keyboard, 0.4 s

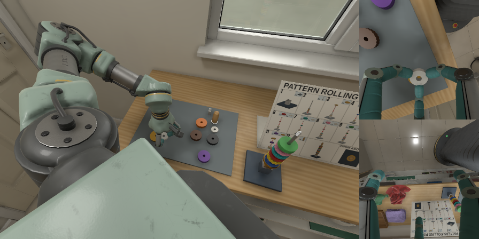R 537 230 -131, 0 100 0, -67 0 74, 142, tips 0 -82 147, 71 41 147, -71 41 147. L -66 603 372, -1 100 0, -23 -1 -97, 28, tips 0 22 132, 20 -11 132, -18 -10 132. Base. Head 48 52. Camera 695, 0 79 61, 100 0 0

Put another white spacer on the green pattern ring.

L> d77 r52 s7 x15
